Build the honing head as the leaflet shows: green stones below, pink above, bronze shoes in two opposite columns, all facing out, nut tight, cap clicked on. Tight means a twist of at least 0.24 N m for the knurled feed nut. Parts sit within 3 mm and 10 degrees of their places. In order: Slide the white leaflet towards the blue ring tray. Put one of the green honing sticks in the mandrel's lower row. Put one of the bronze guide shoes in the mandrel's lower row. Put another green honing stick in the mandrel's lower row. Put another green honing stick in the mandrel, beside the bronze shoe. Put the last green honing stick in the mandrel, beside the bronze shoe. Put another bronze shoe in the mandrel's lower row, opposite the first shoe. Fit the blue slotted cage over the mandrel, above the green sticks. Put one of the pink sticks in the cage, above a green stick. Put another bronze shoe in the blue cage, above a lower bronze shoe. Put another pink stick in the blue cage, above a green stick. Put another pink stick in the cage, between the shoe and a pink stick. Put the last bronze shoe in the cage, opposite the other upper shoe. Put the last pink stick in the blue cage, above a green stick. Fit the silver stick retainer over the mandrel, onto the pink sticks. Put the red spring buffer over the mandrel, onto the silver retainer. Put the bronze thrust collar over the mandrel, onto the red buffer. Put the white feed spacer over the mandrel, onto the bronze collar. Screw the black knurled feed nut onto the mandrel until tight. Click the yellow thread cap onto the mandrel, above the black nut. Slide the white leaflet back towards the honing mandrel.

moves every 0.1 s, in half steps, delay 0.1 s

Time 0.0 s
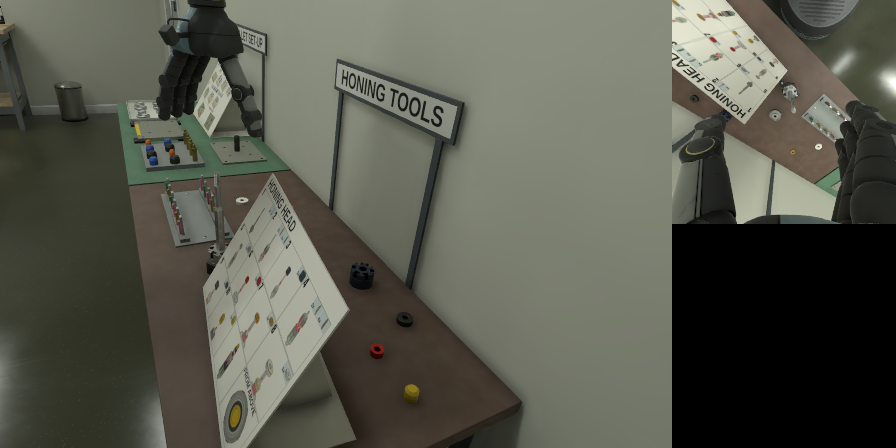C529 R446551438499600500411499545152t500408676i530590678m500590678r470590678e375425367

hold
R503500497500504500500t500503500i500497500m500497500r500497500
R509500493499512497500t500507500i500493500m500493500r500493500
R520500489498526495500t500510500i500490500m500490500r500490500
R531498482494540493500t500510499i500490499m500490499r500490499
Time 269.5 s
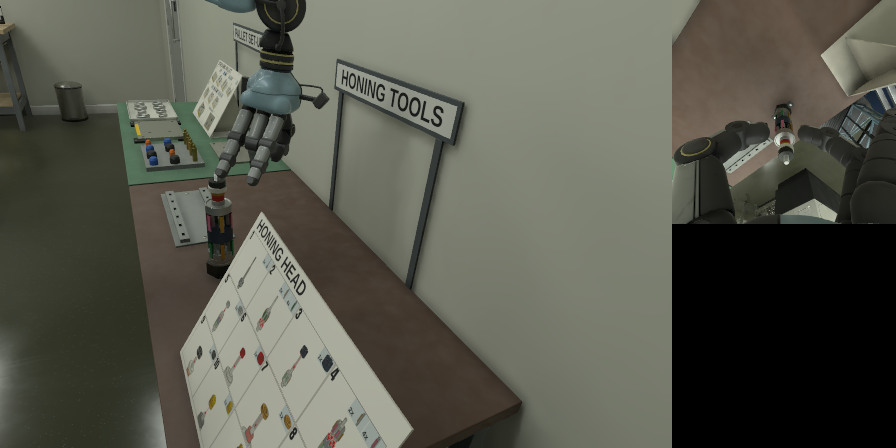C529 R474572441494600497471496404034t500470658i530625657m500527660r470622659e366483423

R600488450502468505500
R601502438502468505500
R593520426501470503500e592536477
R585536414501474503500e579536476
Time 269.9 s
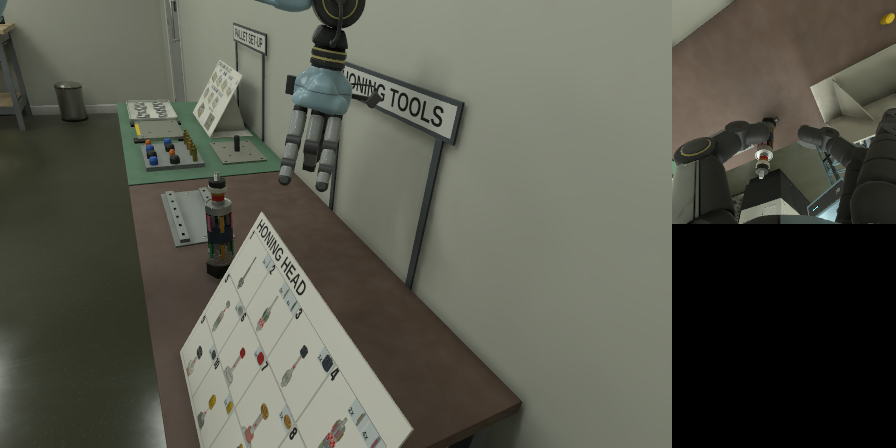C529 R495569431490599496496496400034t500470658i530625657m500527660r470622659e388489419

R571550410501478503500
R561558408500482500500
R550566408501484498500
R543570412501486498500
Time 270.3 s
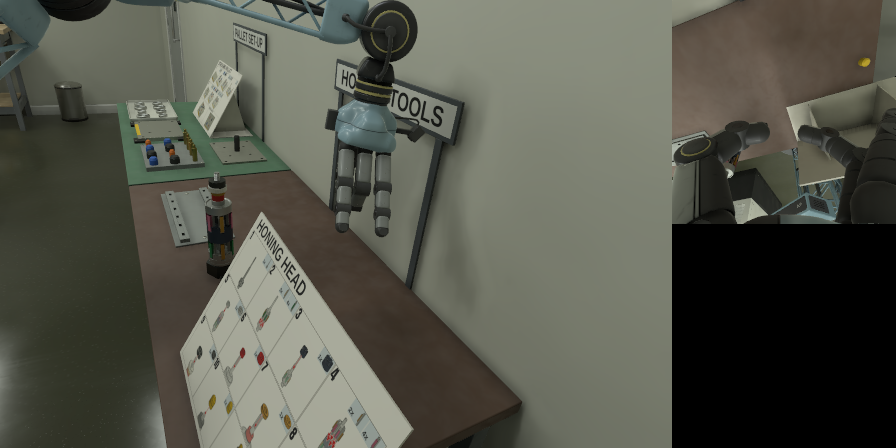C529 R512579412489599494514496401034t500470658i530625657m500527660r470622659e405497413

R537570414498490499500
R534570417498492499500
R531568420500492500500
R528566421501492498500
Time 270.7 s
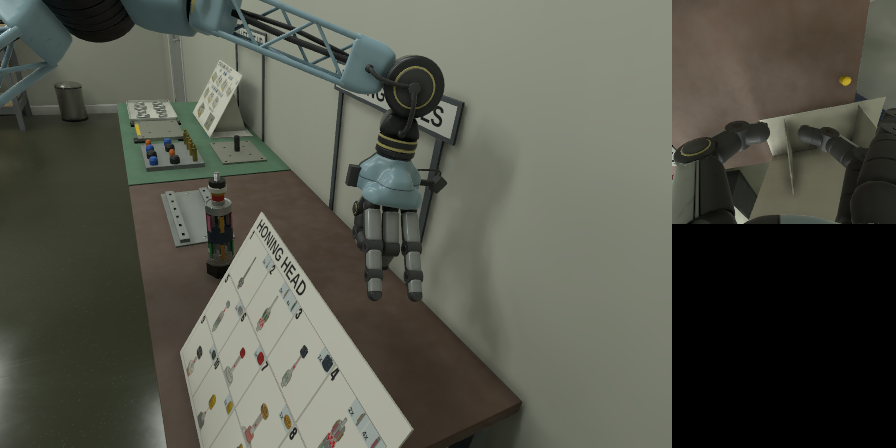C529 R520594393489599493523496403034t500470658i530625657m500527660r470622659e415503407

R526566426499492497500e535528482
R523564432499492497500e535532484
R522562436498494499500
R519558437500494500500
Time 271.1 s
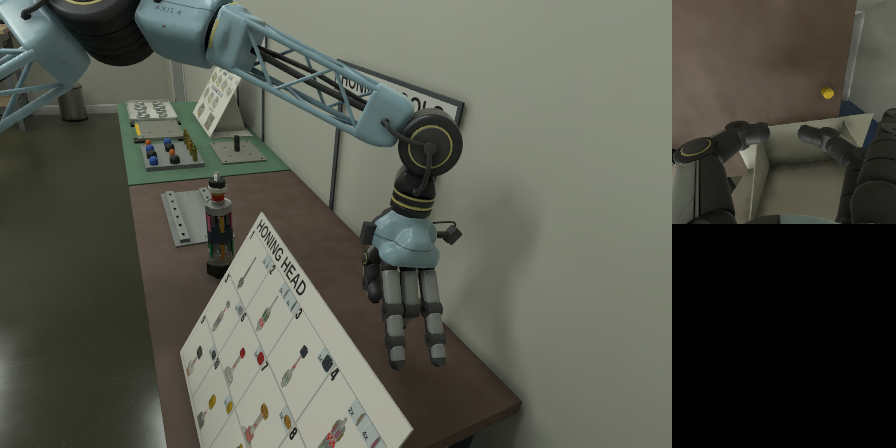C529 R526609377490599493529496404034t500470658i530625657m500527660r470622659e424509401

R518556440501494498500e531530482
R516554444499496497500e529542499
R514552450498496499500e526548504
R512548455500496500500e525554508
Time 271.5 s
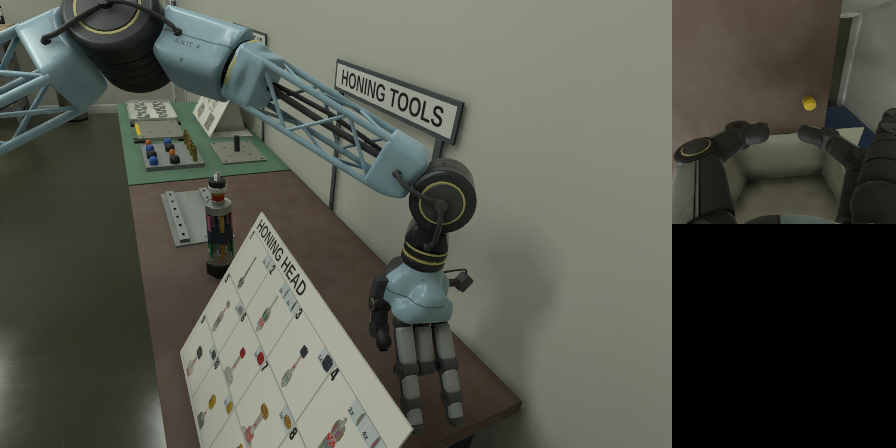C529 R531621363490599492533496406034t500470658i530625657m500527660r470622659e432517398

R511544457e523558512
R511542463499498497500e522560515
R509536473498496499500e513544510
R504526484e510532506
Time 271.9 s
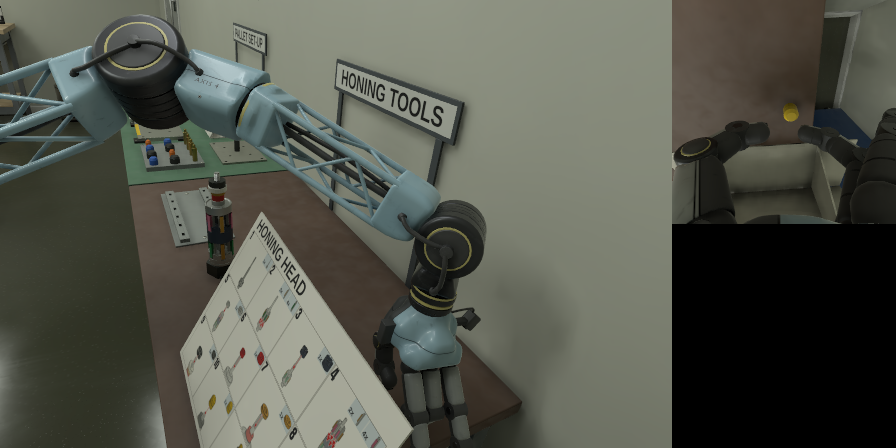C529 R533632354490599492535496406034t500470658i530625657m500527660r470622659e437530400

R501512492e503518508
Re500508506
hold
hold
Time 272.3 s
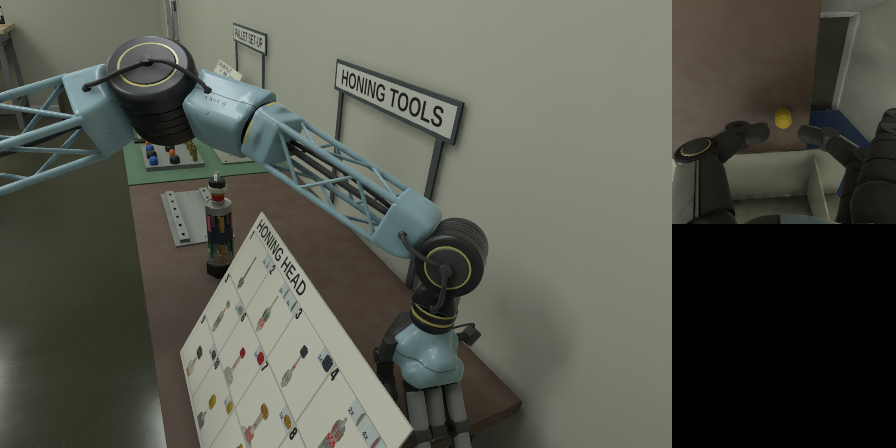C529 R534635352490599491536495407034t500470658i530625657m500527660r470622659e439534401

hold
hold
R500514500
R500526500t500503500m500498500
R501532498501500498500t500506500m500495500
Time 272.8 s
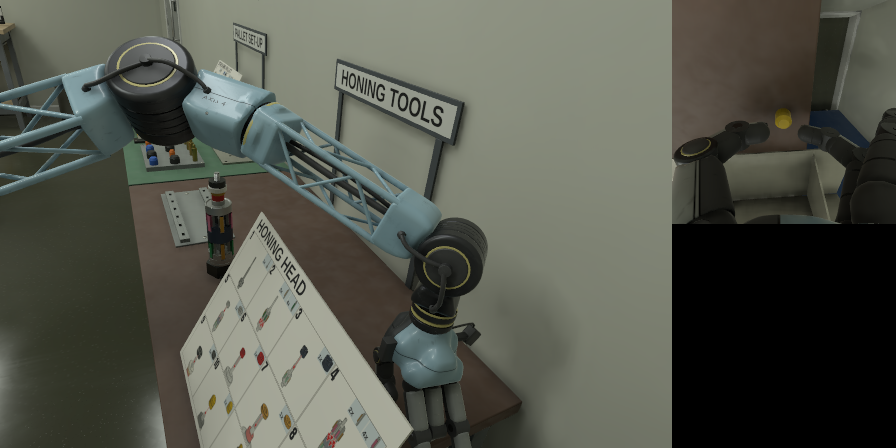C529 R534636352490599491536495407034t500470658i530625657m500527660r470622659e439535401

R499528497m500495500
R498520499m500495500
R499514502t500503500m500495500
R500506500m500495500
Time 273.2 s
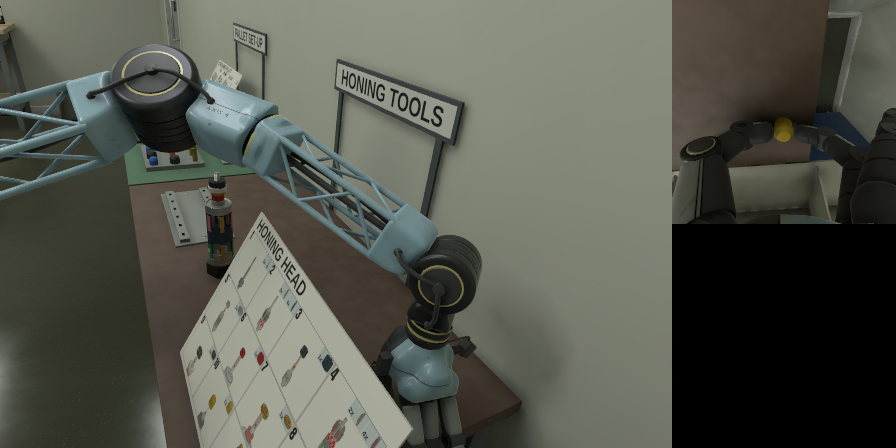C529 R534642351491599492536495407024t500475658i530625657m500523660r470622659e440537401

Rt500503500m500499500
Rt500500498i500499501m500496498r500502498
Rt500503497i500496504m500492496r500498501
Rt500505496i500492507m500488494r500494505
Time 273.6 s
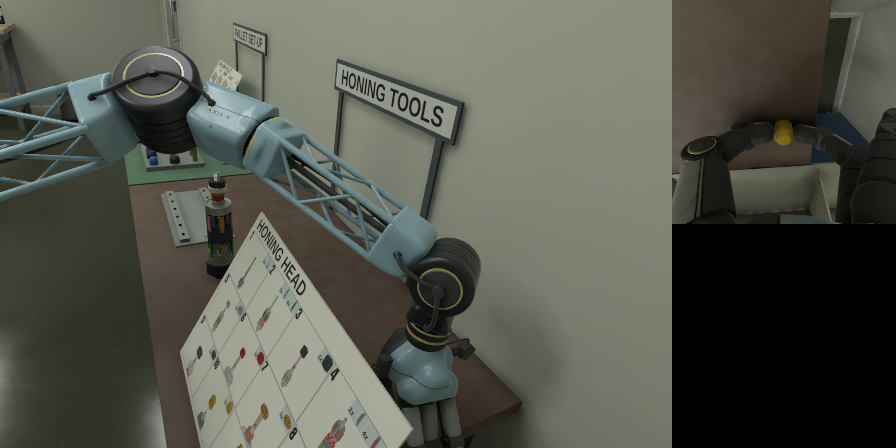C529 R534643351491599492536495407021t500476658i530624658m500520660r470621660e440538401

Ri500491507m500490495r500492506e501520513
Rt500507497i500492506m500489495r500494505e498536525
Ri500492506r500496503e501540524
R498500499i500492505r500498501e500538522
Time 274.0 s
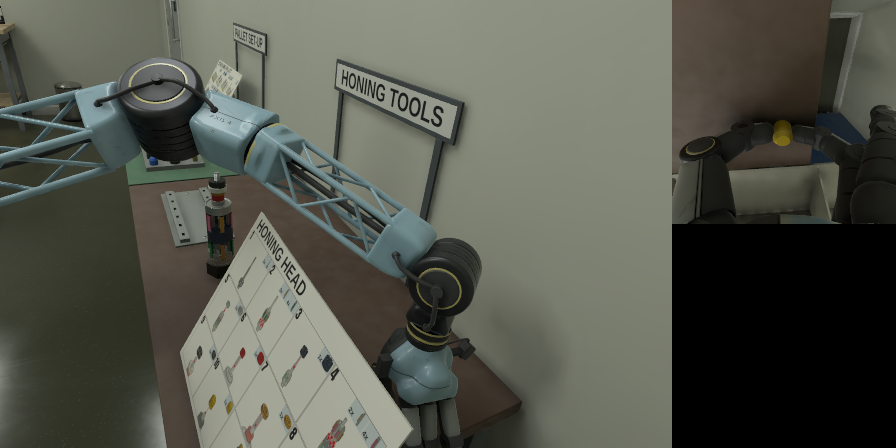C529 R534643351491599491536495407018t500477657i530614666m500518659r470610669e440541403

Ri500492505r500498501e501542520
Ri500493504e501544520
Ri500493504r500496502e499554523
R499502502499500502500i500493504r500495503e501554518
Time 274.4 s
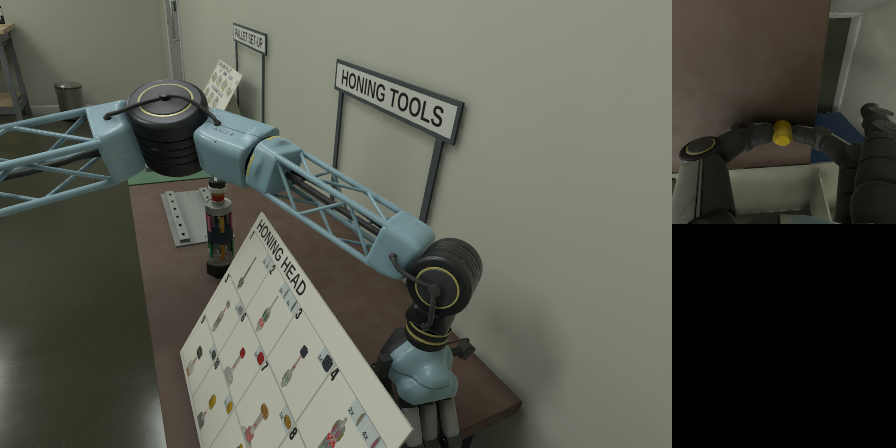C529 R534643351491599492536495407018t500477657i530605671m500518659r470608670e439549408

R498500499e504546510
Ri500496502r500495503e499546513
Re500546511
R500498500e502536505
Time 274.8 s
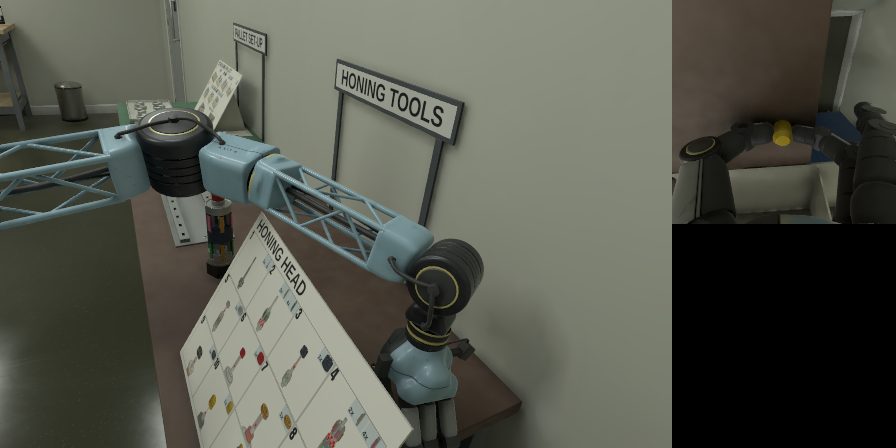C529 R534643351491599491536495407018t500477657i530599675m500518659r470602673e439560411

R499486502i500498501
R495474507
R492460514500496500500
R486452523500494500500
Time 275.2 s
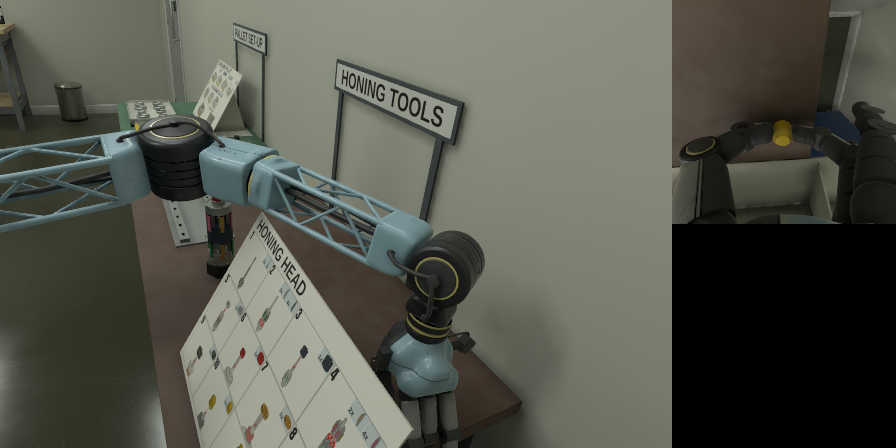C529 R533639352491599491537495407018t500477657i530597676m500518659r470601674e439563413

R481446531500492500500
R478442538499490502500
R474436548499488502500e466466536
R469430554499486502500e463464539
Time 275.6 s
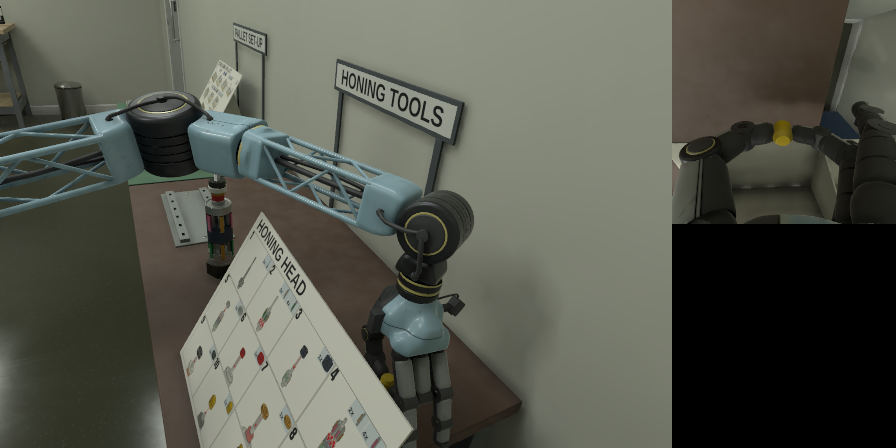C529 R529627360491599491543495410018t500477657i530597676m500518659r470601674e434555418

R464426561498486504500e456460540
R462424562498484504500e451456541
R459422568498484504500e447456541
R455418572499484502500e442454541
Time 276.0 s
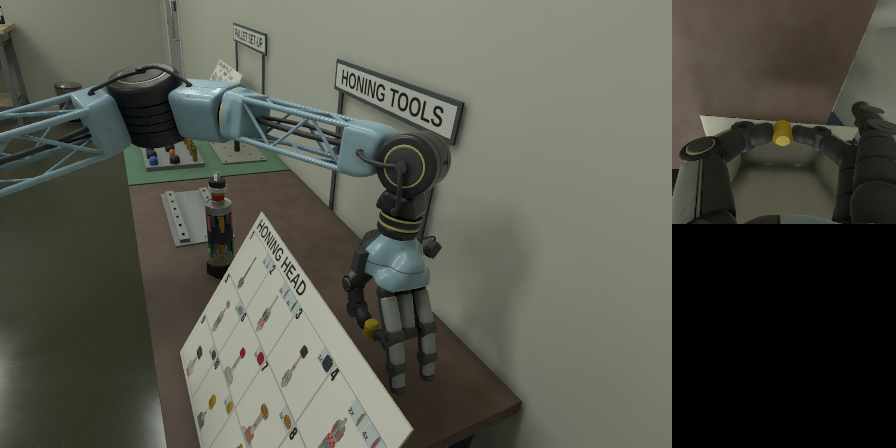C529 R521611373492599489553495416018t500477657i530597676m500518659r470601674e424546428

R452416575499484502500e438456542
R447416578498484504500e437456537
R445414581498486504500e434456536
R440416584498488504500e430458534
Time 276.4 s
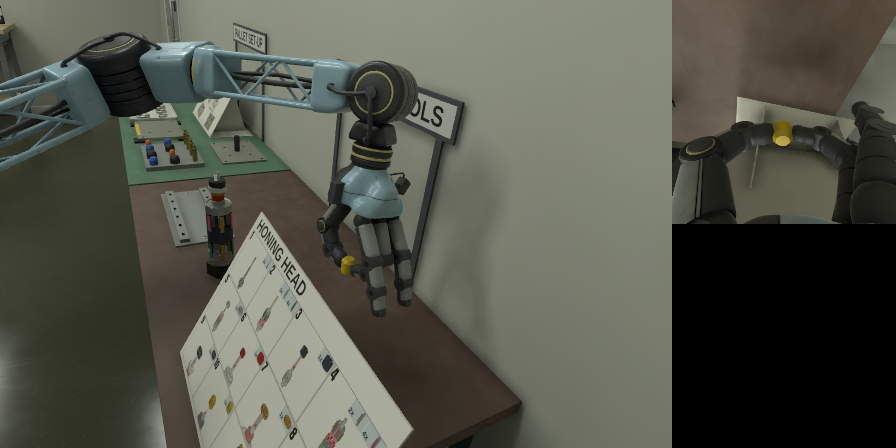C529 R510593389493599487563495423018t500477657i530597676m500518659r470601674e409536437

R433420585498490504500e426460533
R428426587499492502500e422464533
R420434586e417470535
R414446584499502502500e413476534
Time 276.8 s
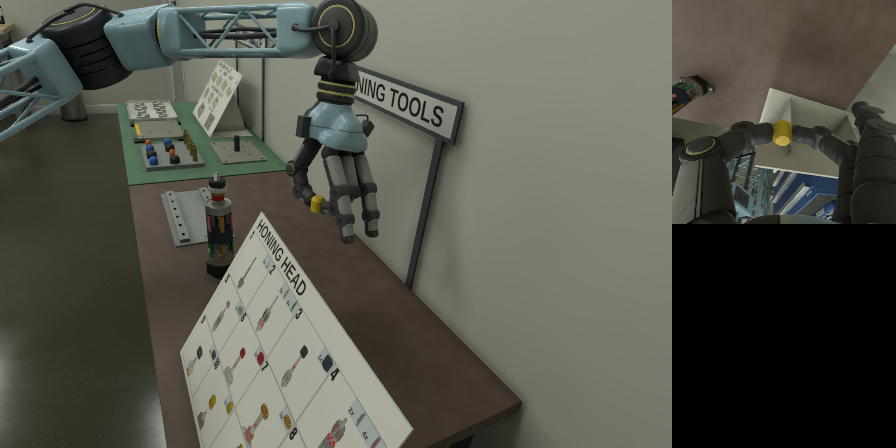C529 R495576408493599486568495427018t500477657i530597676m500518659r470601674e392527445

R408462581501506503500e411484533
R406478576501510503500e413508538
R403492568502514501500e414522541
R404504565500518500500e410520537
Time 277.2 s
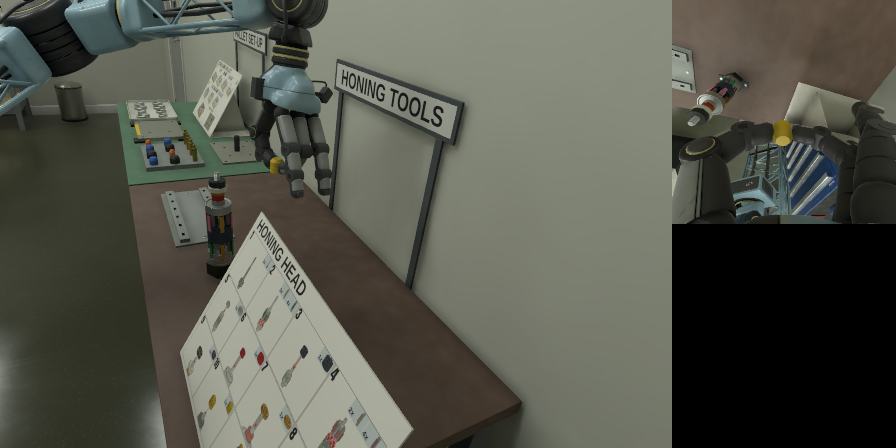C529 R475569425493599487565495424018t500477657i530597676m500518659r470601674e372525453

R407510559500518500500e413518529
R413516553502518501500e417520524
R420522547502518501500e424522521
R427524541500518500500e428524518
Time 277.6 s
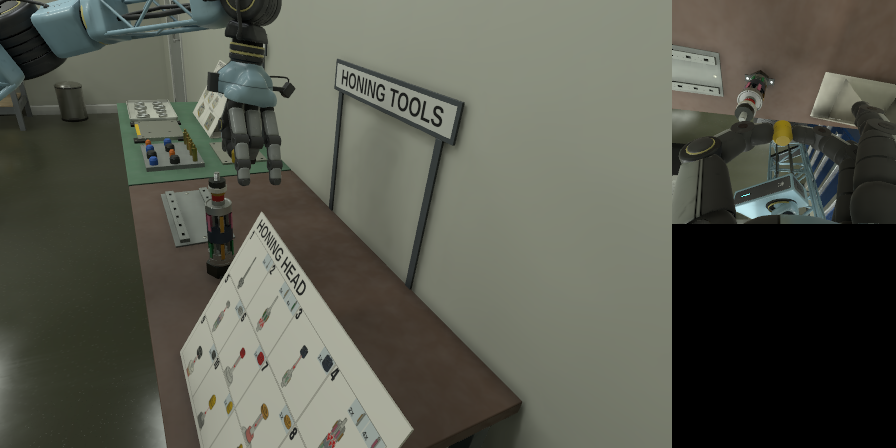C529 R456571437492599489554495416018t500477657i530597676m500518659r470601674e352529460

R436526534500516500500e438524514
R447528528502512501500e448524511
R464526520502508501500e466526510
R478520511500506500500e482536512
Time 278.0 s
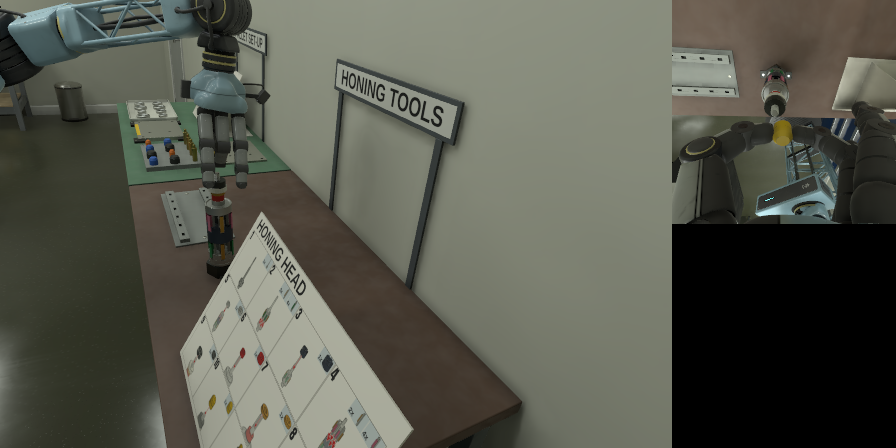C529 R442577444492599491545496411018t500477657i530597676m500518659r470601674e338535464

R491512505e494526509
Re501508503
hold
hold
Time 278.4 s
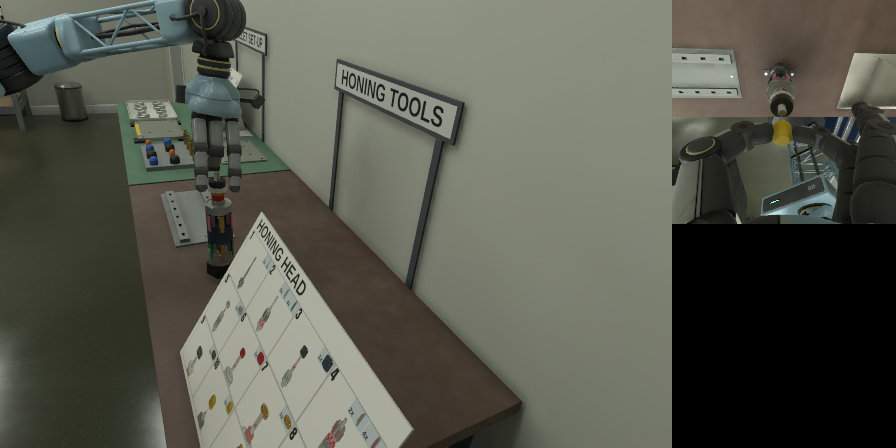C529 R441579445492599491543495410018t500477657i530597676m500518659r470601674e335540465

hold
R500500500
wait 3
R507502503e503490497
R514506508e507482494
R518506509e507478492
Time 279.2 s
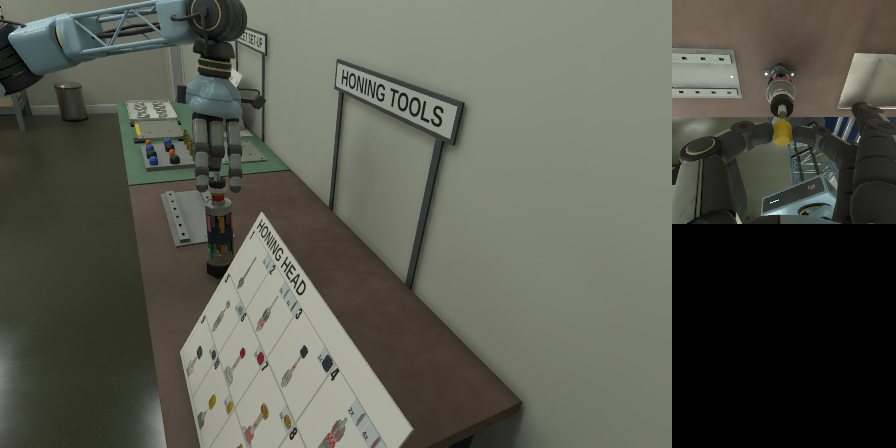C529 R441579446491599491543495410018t500477657i530597676m500518659r470601674e336539465

R516506509e507476492
R509504506e501476492
R502506501e494480493
R498506499e490478492
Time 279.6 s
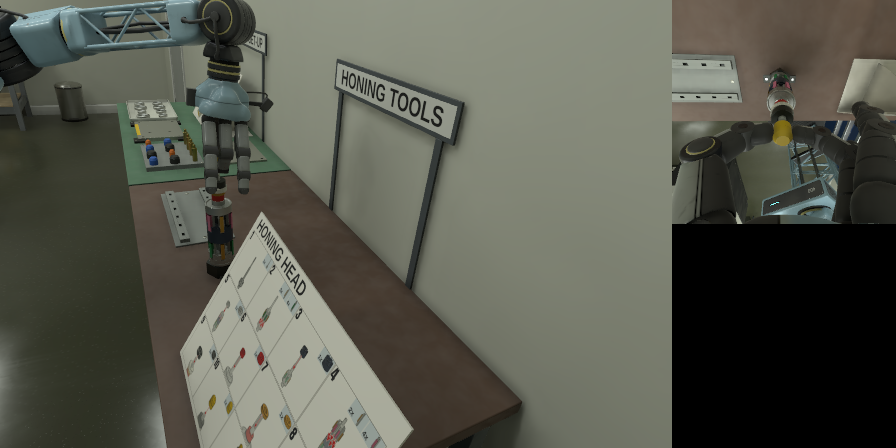C529 R444581447491599491543495410018t500477657i530597676m500518659r470601674e337534463

R496508498e490478492
R498510499e493486495
R500510500e497500501
R502508501
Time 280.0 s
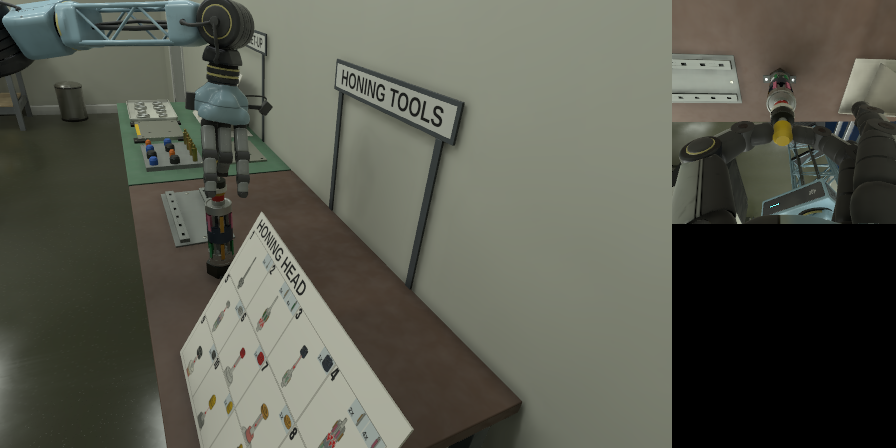C529 R444582447491599491543496410018t500477657i530597676m500518659r470601674e336530462

hold
R500500500
hold
hold
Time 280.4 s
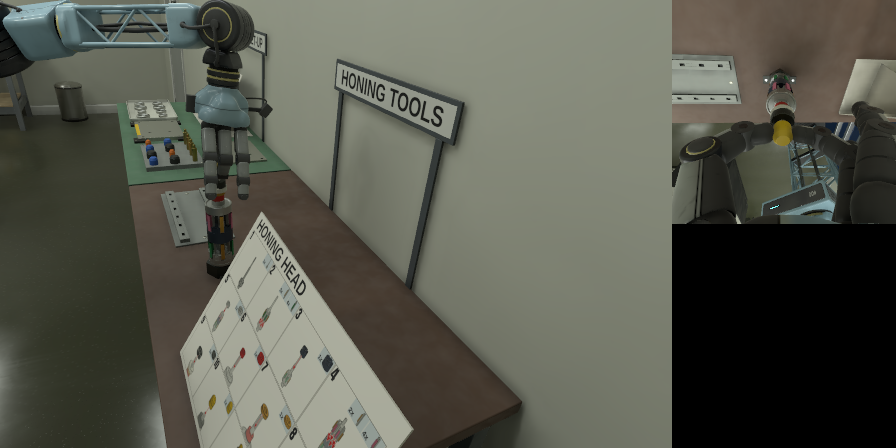C529 R444583447491599491543495410018t500477657i530597676m500518659r470601674e336530462

R500504500t500508496m500487494
R500508500t500511495m500482491
R500510500t500512495
R500510500t500512495i500499500m500481491
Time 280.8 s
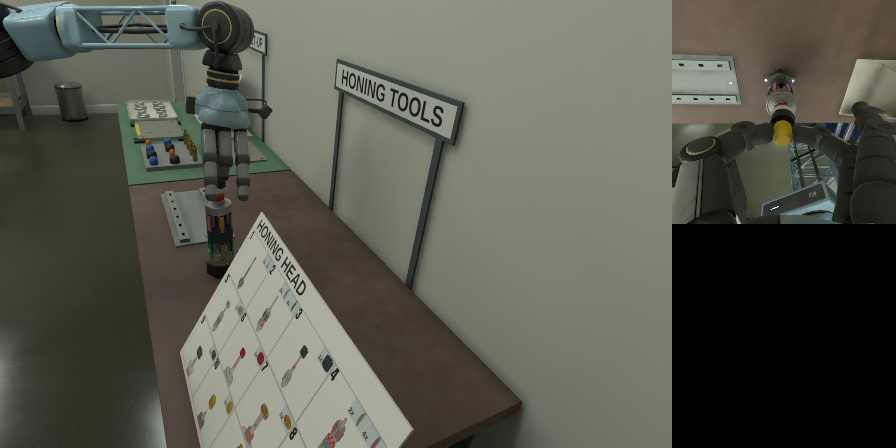C529 R444584447491599491543495410018t500477657i530597676m500518659r470601674e336531462

R502514501
R502516501
R502516501i500499500m500481491
hold
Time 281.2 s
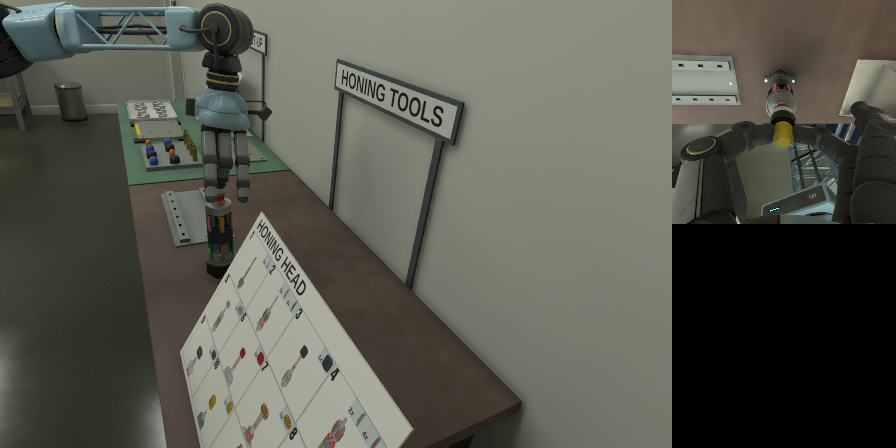C529 R444585447492599491543496410017t500478656i530596676m500518658r470601674e336531462

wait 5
R502506501
R502500501
R502496501
R500494500
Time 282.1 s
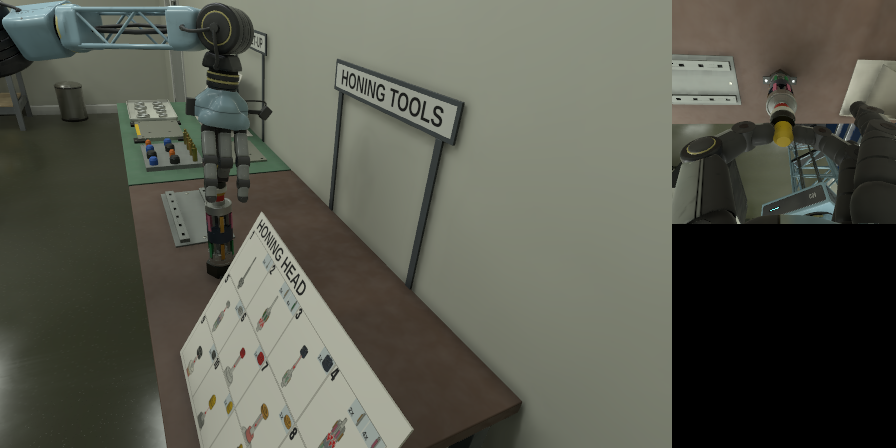C529 R444585447491599491543496410017t500478657i530595676m500518659r470601674e335530462

hold
R502496501
Rm500480489
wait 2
R500500500t500506497m500489495
R500502500t500501500m500499500
Rt500499500m500500501e501508503
R502502501t500499500m500501500
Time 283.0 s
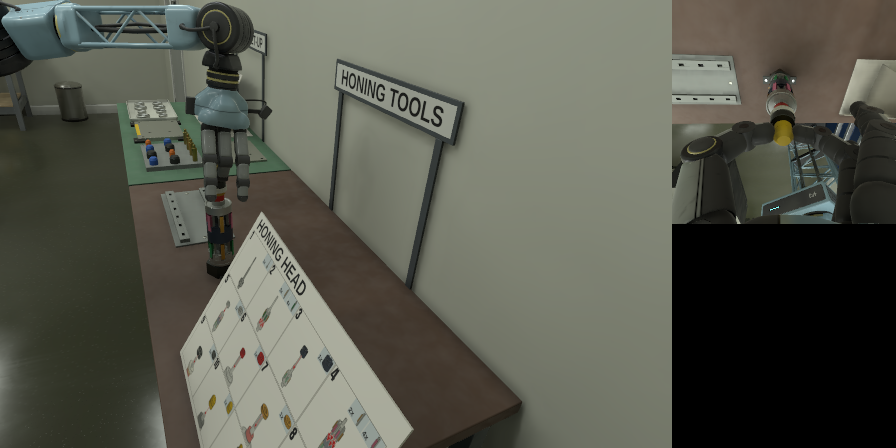C529 R444584447491599491543495410018t500477658i530595676m500519660r470601674e335530462

Rt500499500
R500502500t500499500m500500499
Rt500495500i500502499m500504499r500502499
Rt500490501i500515492m500509499r500512492
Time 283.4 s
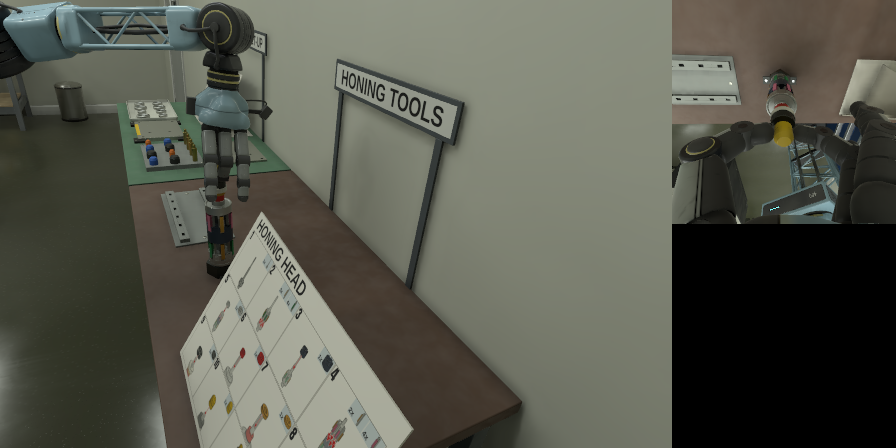C529 R444585447491599491543495410022t500476658i530595676m500521660r470601674e336531462

Rt500491500i500517491m500511499r500518488
Rt500495500i500516490m500506500r500517488
Rt500499500i500515489r500513490
Ri500513490r500507494
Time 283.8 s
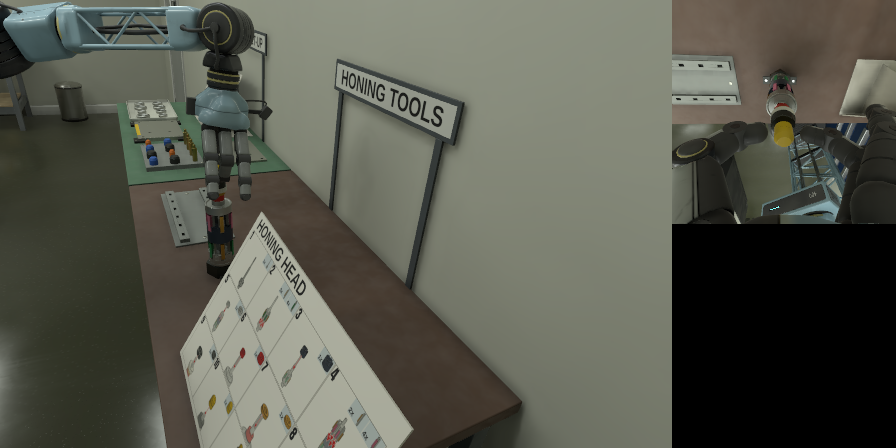C529 R444585447491599491543495410040t500468658i530612667m500531660r470618663e336531462

Rt500497500i500510492m500503500r500505496
Rt500493504i500505496m500507504
Rt500490509i500503498m500510509r500502498
Rt500489512m500507510
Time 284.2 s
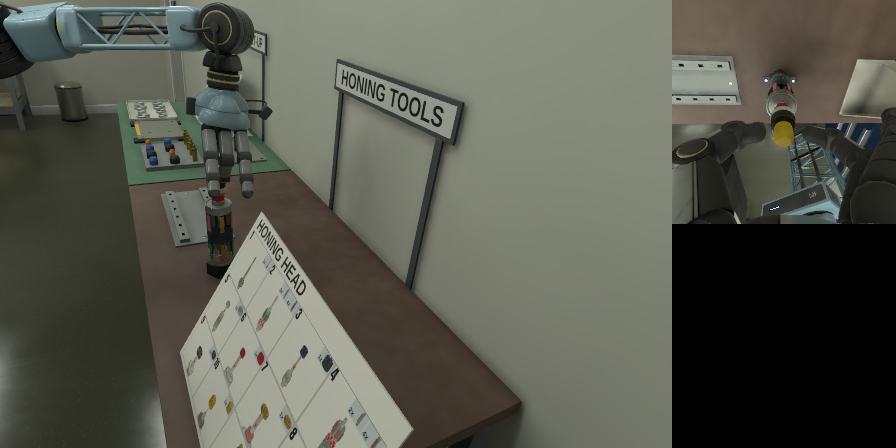C529 R444585447491599491543495410047t500464660i530623658m500535662r470624658e336531462

Rm500506509
Rt500494506
Rt500498502
Rt500501500
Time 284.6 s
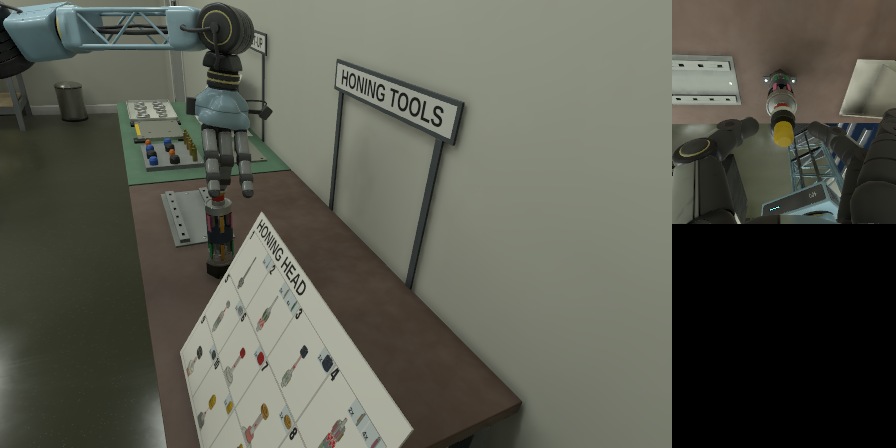C529 R444585447491599491543495410066t500454671i530625657m500543672r470625657e336531462

Rt500501499
Rt500502499
Rt500501499
R500496500
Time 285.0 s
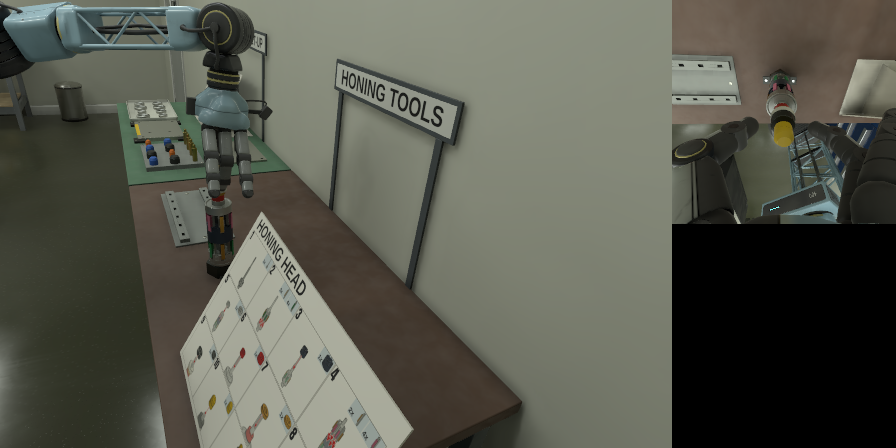C529 R444585447491599491543495410065t500454671i530625657m500543673r470625657e336531462

R500486500
R502472496
R506456491501496498500e500458483
R511448485503492499500e502440473
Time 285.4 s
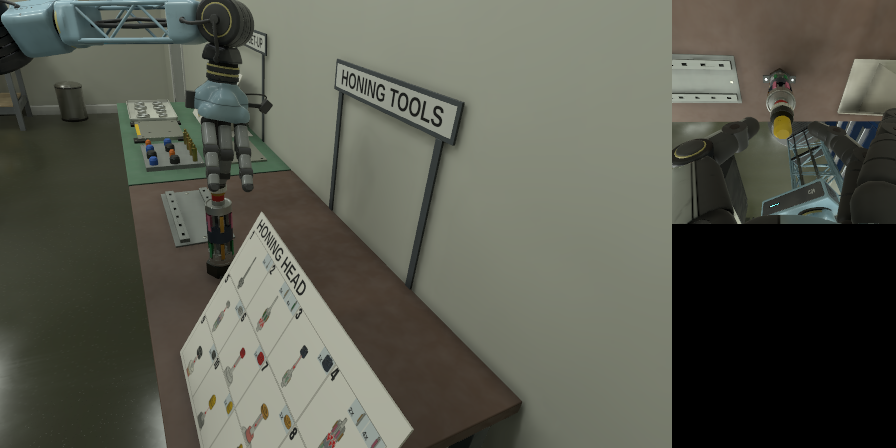C529 R444580447492599491543495410064t500455671i530625657m500543673r470625657e336529461

R517446474503488497500e507434468
R524448462506484496500e511444472
R532448448507478494500e520448472
R538450440509474495500e525448469
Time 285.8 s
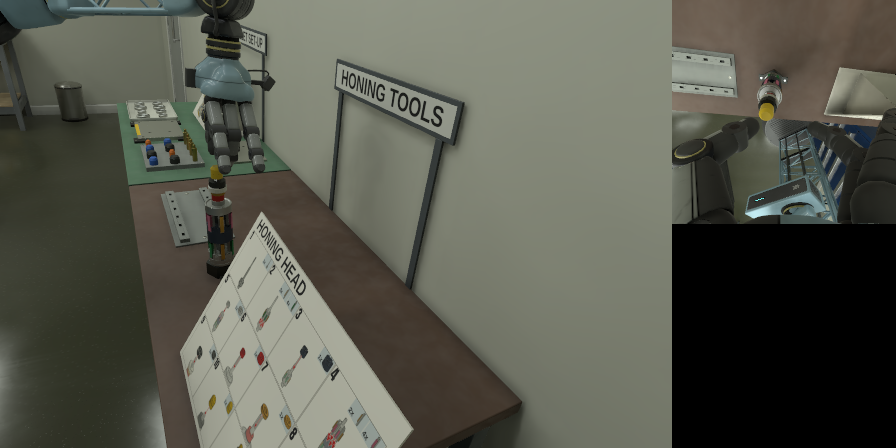C529 R449569440495600494552497415064t500455671i530625657m500543673r470625657e337516455

R539458440509474495500
R535470447507478494500
R521482463504484495500
R513488479503492499500
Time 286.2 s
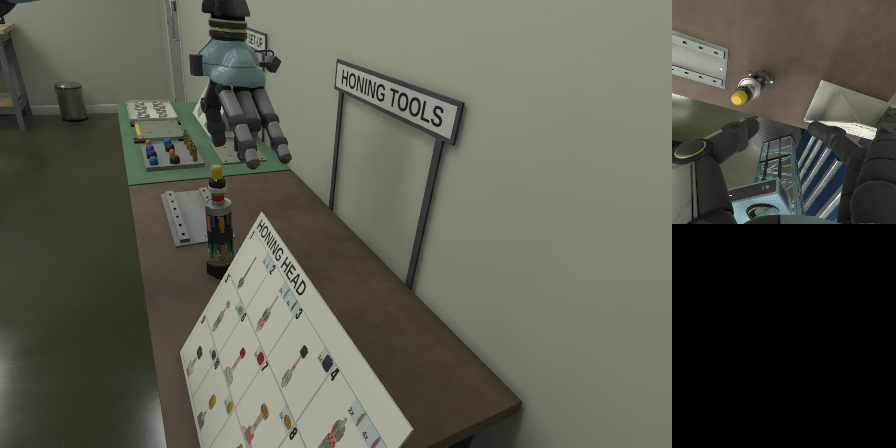C529 R456561428499600499567500426064t500455671i530625657m500543673r470625657e343505448

R506494491500496500500
hold
hold
hold
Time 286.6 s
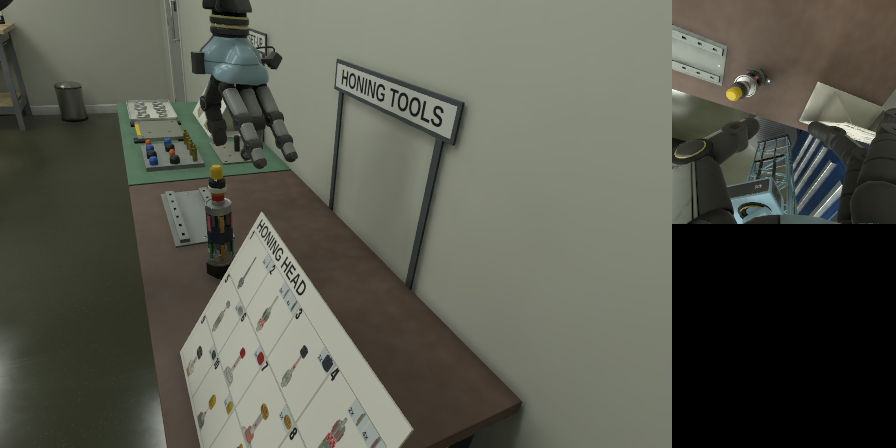C529 R458560427500600500569500428064t500455671i530625657m500543673r470625657e344502446

Rt500499501i500499501m500501501r500499501
Rt500490505i500493505m500509504r500494505
Rt500474509i500483513m500519507r500482514
Rt500463506i500474517m500539505r500475517
Rt500462501i500474515m500537502r500474516
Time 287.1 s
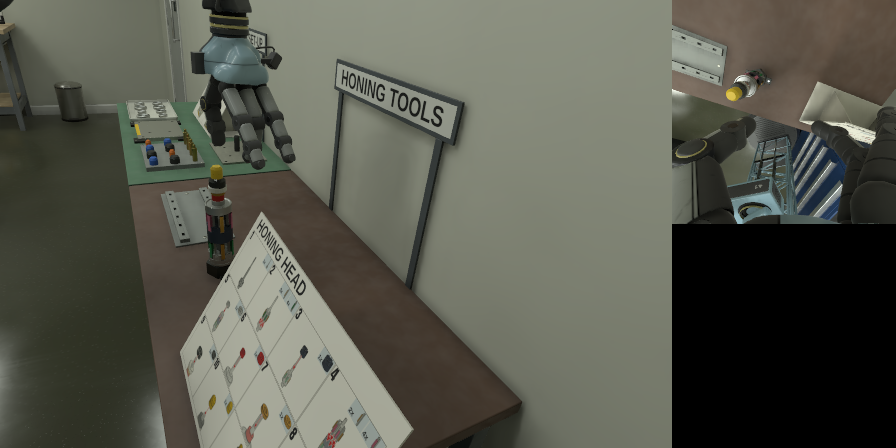C529 R457560427500600500569500428075t500450673i530620661m500548675r470622659e344503447

Rt500473498i500481510r500481510
Rt500487498m500511498r500489505
Rt500495498m500504499
Rt500499499
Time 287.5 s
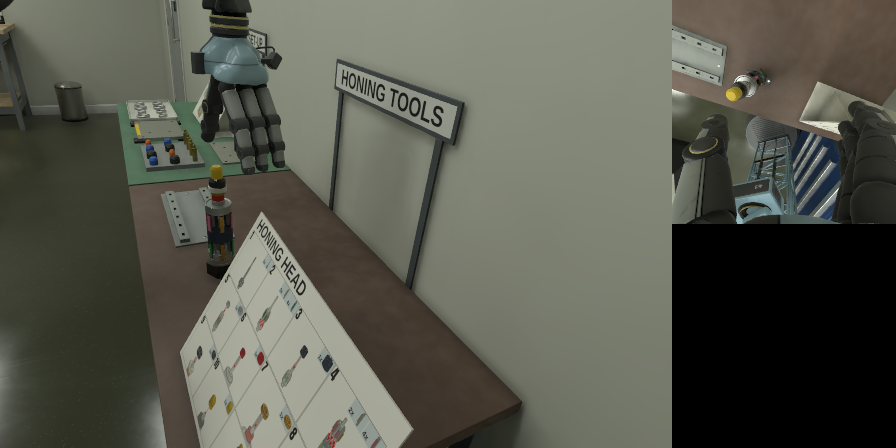C529 R457560427500600500569500428152t500409677i530593677m500588679r470594677e344503447

R503500497t500501499i500497500m500499499r500497500
R509498489502496501500t500505499i500493500m500494500r500494500
R516496476503490503500t500508500i500491500m500491500r500491500e525488486
R529494456507482505500t500510500i500490500m500490500r500490500e545476475
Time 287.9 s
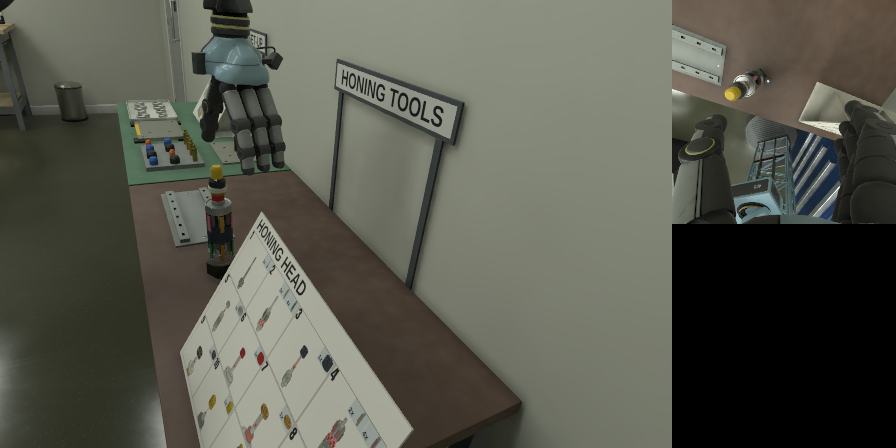C529 R458560426500600500569500428152t500409676i530589678m500589678r470589678e345502446

R541492441508474507500t500510499i500490499m500490499r500490499e563464461
R548490429507470509500t500509499i500490499m500490499r500490499e576460451
R549492427506468511500t500507499i500490499m500490499r500490499e581466449
R549492427506468511500t500506500i500490500m500490500r500489500e582472447
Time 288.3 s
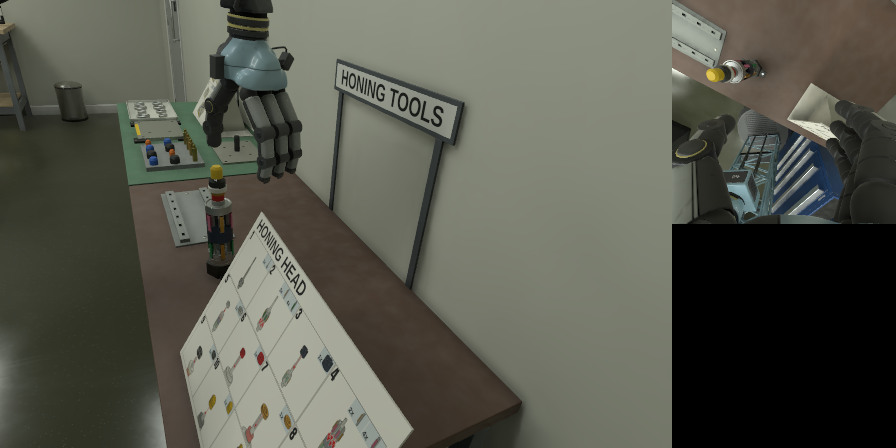C529 R466558414494600504581508443129t500422676i530574678m500574678r470574678e358495438

R549492427506468511500t500506500i500489500m500489500r500489500e582480447
R549494427504468510500t500508500i500489500m500489500r500489500e581488449
R548498429504468510500t500508499i500488500m500488500r500489500e581494451
R548498431504470510500t500509499i500488500m500488500r500489500e580500453
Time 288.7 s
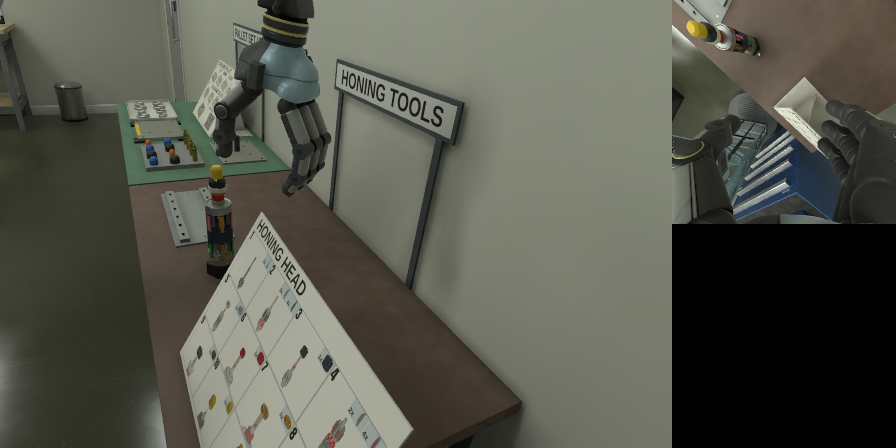C529 R477557398484599506592517465109t500429676i530561678m500561678r470561678e377491427

R548498431503470510500t500509499i500488500m500488500r500488500e579506454
R545500432502470512500t500510500i500488500m500488500r500488500e576512456
R544502434502470512500t500510500i500489500m500489500r500488500e575516455
R544504434500472511500t500511500i500488500m500488500r500488500e569520457
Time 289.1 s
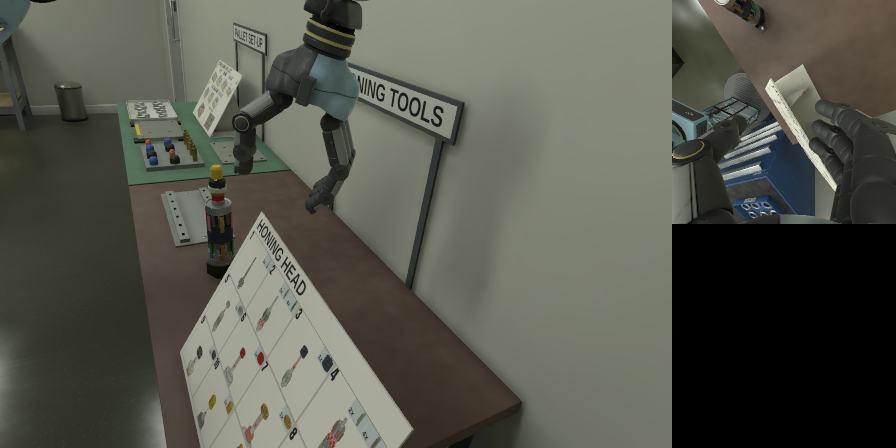C529 R487556383474597503596526488085t500439675i530547678m500547678r470548678e394492416

R542506435500472511500t500511500i500488500m500488500r500488500e566524460
R538508438500472511500t500511500i500490500m500490500r500490500
R538508440498474510500t500511500i500496500m500496500r500495500
R535510441496474509500t500512500i500497500m500497500r500497500
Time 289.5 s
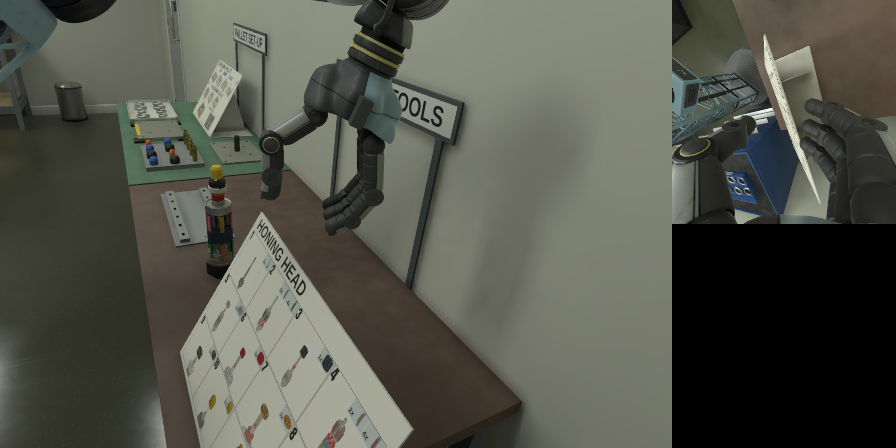C529 R496557369466594497594534509059t500451675i530534678m500534678r470534678e409497407

R534512443497476507500t500512500
R531514446499476508500t500501500i500499500m500499500
R528516447497478507500t500505499i500496499m500496499r500496499e540530475
R524520452497478507500t500501500i500499500m500499500r500499500e535530484
